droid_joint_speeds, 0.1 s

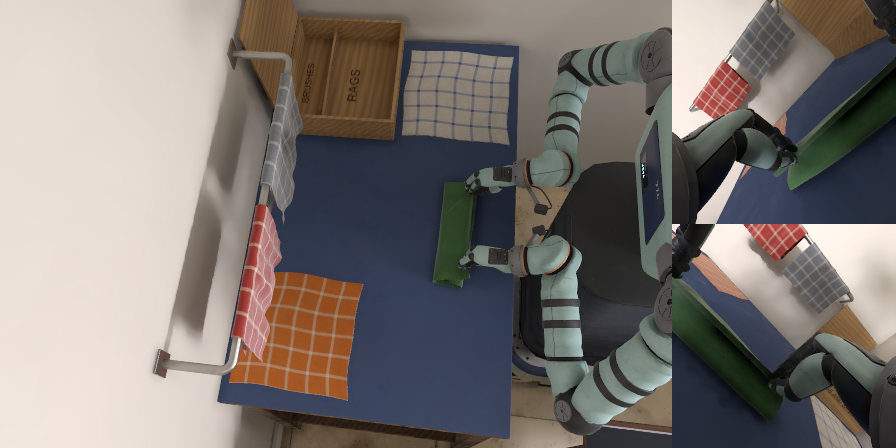R joints 26 36 -65 131 2 -106 109, 391 -94 50, 46 1 -89, 89 0 46, 0, tips 13 28 104, 15 40 104, 6 38 105. L joints 28 34 -66 130 3 -109 111, 395 80 51, 46 0 -89, -89 0 -46, 0, tips 11 -33 105, 18 -42 105, 2 -41 105. Torso joints 235. Base. Camera 506 538 1364, 13 -37 -92, -99 -12 -9

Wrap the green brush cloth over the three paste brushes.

[0.00, 0.00, -0.03, -0.02, -0.07, 0.02, 0.02, 1.00, 0.000, 0.000, 0.000, 0.000, 0.000, 0.000, 0.000, 0.000, 0.000, 0.00, 0.00, 0.00, 0.00, 0.00, 0.00, 0.00, 1.00, 0.000, 0.000, 0.000, 0.000, 0.000, 0.000, 0.000, 0.000, 0.000, 0.000, 0.000, 0.000, 0.00]
